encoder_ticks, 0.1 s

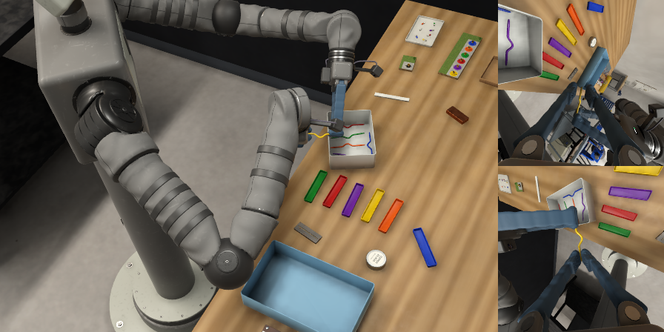R joints 43 58 -36 127 111 -98 -73, 462 -196 183, 24 44 -86, -30 -82 -50, 2. L joints 64 -4 -54 55 -114 98 2, 539 -208 175, -34 -73 -59, -10 -60 79, 18. Camera 194 -1144 1307, 8 62 -78, 96 -26 -11
2534,2712,1635,3495,3307,928,1216,2,2778,2006,1438,2676,755,3159,2067,18

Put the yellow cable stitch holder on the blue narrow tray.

2532,2712,1636,3493,3302,930,1217,0,2787,2030,1441,2694,763,3177,2064,18
